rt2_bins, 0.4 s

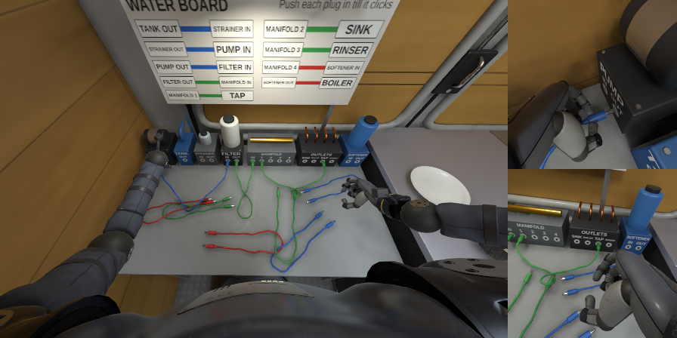R 361 -340 163, 18 46 -87, 93 -36 0, 14, tips 17 26 106, 17 67 107, 6 44 74, -10 40 66, -21 39 60. L 652 377 34, 41 -17 -89, -11 -98 14, 3, tips 17 -34 106, 18 -58 108, 6 -45 62, -10 -43 56, -22 -42 51. Base. Head -6 54. Camera 123 -7 703, 58 -6 -81, -10 -100 0

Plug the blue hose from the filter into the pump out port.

0 128 128 128 128 128 128 217 128 128 128 128 128 128 128 128 128 128 128 128 128 128 128 133 128 127 128 128 128 255 129 127 128 129 129 127 128 128 129 128 128 128 128 128 128 128 128 128 128 128
